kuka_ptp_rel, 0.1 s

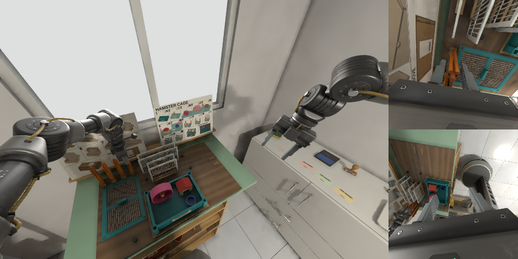R joints 124 57 -113 115 -72 28 16, 461 -324 1247, 0 31 -95, -70 -68 -22, 70. L joints 88 25 -120 50 -64 18 55, 648 362 1001, 0 0 -100, -91 -42 0, 34. Torso joints 911. Base. Camera 136 -4 1619, 78 -4 -63, -6 -100 0

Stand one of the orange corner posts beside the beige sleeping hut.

L: PTP_REL {A1 -0.33, A2 -0.23, A3 -0.09, A4 -0.56, A5 0.21, A6 0.14, A7 -0.19}
